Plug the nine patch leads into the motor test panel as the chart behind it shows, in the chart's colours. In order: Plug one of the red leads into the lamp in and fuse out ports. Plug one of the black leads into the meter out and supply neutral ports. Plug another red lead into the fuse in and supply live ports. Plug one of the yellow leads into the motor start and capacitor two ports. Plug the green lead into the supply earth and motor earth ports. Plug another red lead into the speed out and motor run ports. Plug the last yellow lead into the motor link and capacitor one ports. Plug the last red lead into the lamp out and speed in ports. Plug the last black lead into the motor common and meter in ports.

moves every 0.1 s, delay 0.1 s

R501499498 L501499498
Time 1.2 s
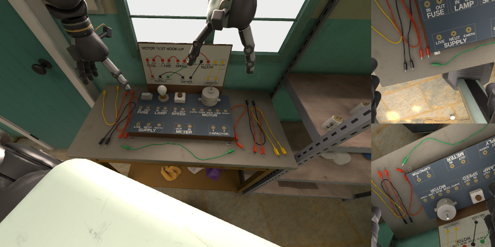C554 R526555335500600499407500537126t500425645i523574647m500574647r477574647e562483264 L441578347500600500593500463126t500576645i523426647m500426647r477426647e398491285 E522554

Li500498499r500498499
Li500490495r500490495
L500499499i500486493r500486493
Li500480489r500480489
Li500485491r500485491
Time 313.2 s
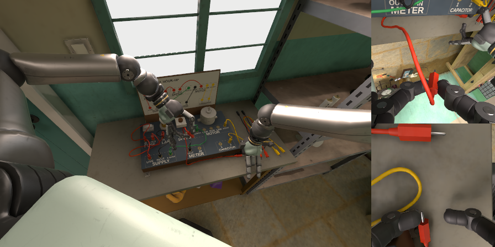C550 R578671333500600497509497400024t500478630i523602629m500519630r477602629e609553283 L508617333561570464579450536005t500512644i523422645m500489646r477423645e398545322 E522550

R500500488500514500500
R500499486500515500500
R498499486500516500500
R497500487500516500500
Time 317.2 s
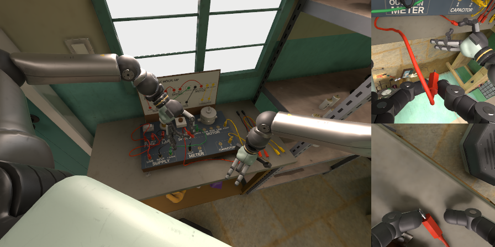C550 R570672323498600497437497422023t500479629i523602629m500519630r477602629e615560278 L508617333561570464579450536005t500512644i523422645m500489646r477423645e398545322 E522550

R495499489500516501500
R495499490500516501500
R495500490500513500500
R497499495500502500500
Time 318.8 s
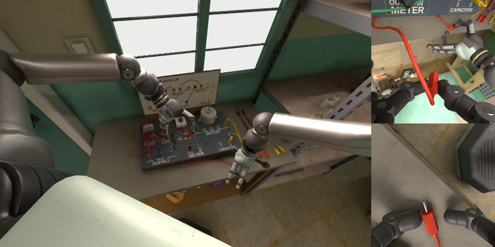C550 R567672320496600494451493413023t500479629i523602629m500519630r477602629e613560279 L508616333561570464579450536005t500512644i523422645m500489646r477423645e398545322 E522550

hold
hold
R500499499500497500500
R501499500500492500500
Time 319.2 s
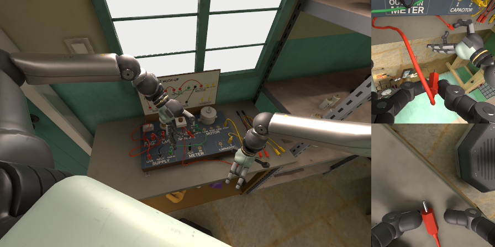C550 R567672320496600494451493413023t500479629i523602629m500519630r477602629e613560279 L508616333561570464579450536005t500512644i523422645m500489646r477423645e398545322 E522550

R501499500500489500500
R501500500500489500500
R501500499500492500500
R501500499500496500500
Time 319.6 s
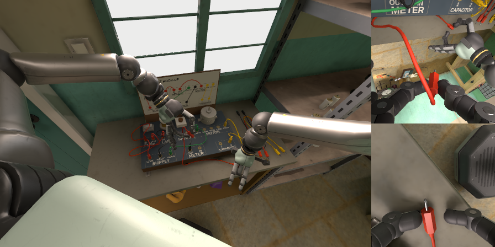C550 R567672321497600493464493407023t500479629i523602629m500519630r477602629e612559280 L508616333561570464579450536005t500512644i523422645m500489646r477423645e398545322 E522550

R500500499
R500500499
hold
Rt500501500m500498500
Rt500504500m500495500
hold
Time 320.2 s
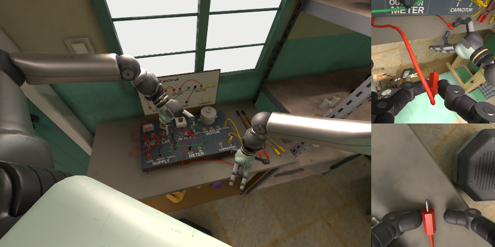C550 R567673321497600493467493406021t500479629i523602629m500519630r477602629e612559281 L508616333561570464579450536005t500512644i523422645m500489646r477423645e398545322 E522550

Rt500504500m500495500
Rt500504500m500495500
Rm500495500
Rt500503500m500495500
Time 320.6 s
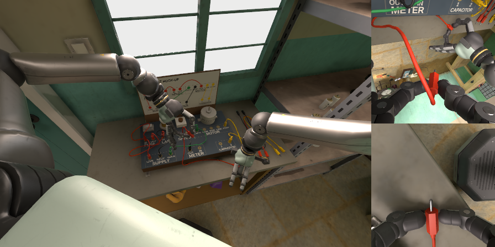C550 R567673321497600493467493406011t500483629i523602629m500513630r477602629e612559281 L508616333561570464579450536005t500512644i523422645m500489646r477423645e398545322 E522550

Rt500499500m500499500
Rt500501499i500498502m500497498r500498502
Rt500502498i500495504m500496497r500494505
R501499499t500504498i500494505m500494497
R501496499i500494505m500495498r500494505
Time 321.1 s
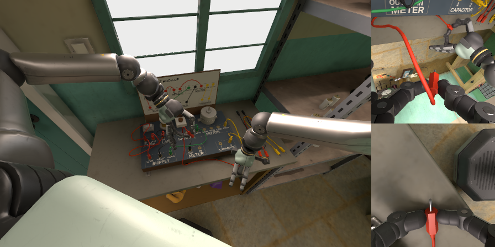C550 R567673321497600493467493406009t500484629i523601630m500511630r477601631e612559281 L508616333561570464579450536005t500512644i523422645m500489646r477423645e398545322 E522550

R500493499i500494505r500494505
R500491499i500493505r500493505
R501490498i500493504m500495498r500496503
R501489498i500494504
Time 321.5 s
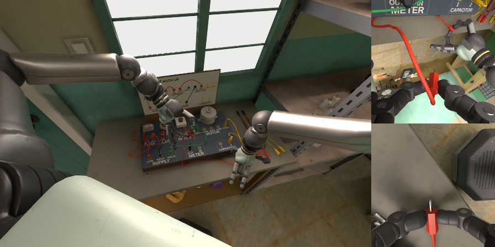C550 R567670321497600493467493406008t500484629i523593636m500511630r477593637e612557280 L508616333561570464579450536005t500512644i523422645m500489646r477423645e398545322 E522550

R500490499t500504498i500495503r500498501
R500493499
hold
Ri500498501r500498501
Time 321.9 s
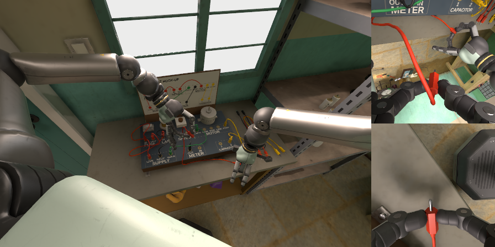C550 R567667321497600493467493406008t500484629i523586641m500510631r477589639e613555280 L508616333561570464579450536005t500512644i523422645m500489646r477423645e398545322 E522550

Rr500497501
R500497499i500501499r500498501 L501499500500500502500
R500488499i500505497m500494497r500503498 L501500509501499508500
R499479500500499502500i500507496r500506496e503486498 L500501519502499513500
R498474501497497508500i500507496r500507496e506486495 L500503526502499515500
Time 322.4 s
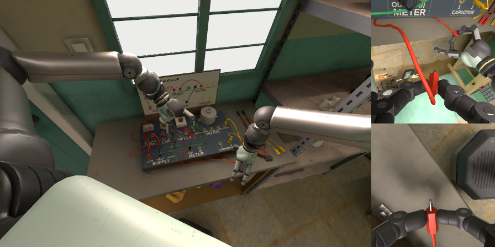C550 R567664321497600493467493406008t500484629i523587640m500510631r477587640e614554280 L508617335558573465581454536005t500512644i523422645m500489646r477423645e400543324 E522550

R496472502494494513500i500505496r500506496e509490494 L500506532502499516500
R493470503493493516500i500504497e507492495 L500512537502499516500
R489468505494493517500e503492497 L499518540503498517500
R486467506494493517500e499493501 L499525537504498516500
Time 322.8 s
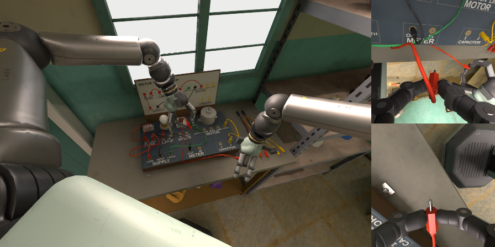C550 R564653322482597486476481405008t500484629i523594636m500510631r477595636e616549277 L507620349540586467589472537005t500512644i523422645m500489646r477423645e416537332 E522550

R483465507494493518500e496493504 L499531533504498516500
R481468507495494517500e490494507 L499536524504498516500
R479470508496494518500 L499537516504498516500
R478472508496494518500 L500534509505498515500
